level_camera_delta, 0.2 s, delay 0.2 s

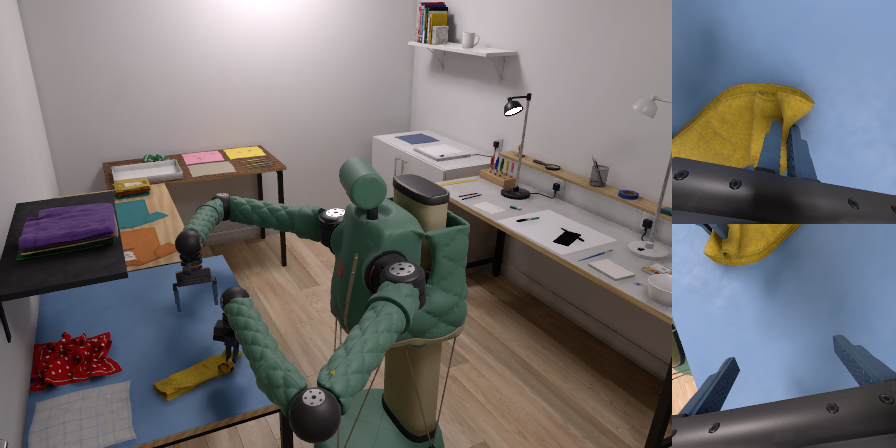R -465 960 1539, 11 95 -29, -94 1 -33, 110. L -325 1041 1359, -13 99 1, 99 13 -8, 8. Base. Camera 1065, 0 40 92, 100 0 0

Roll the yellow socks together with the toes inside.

R500500500 L495479501500493483498 B500500500
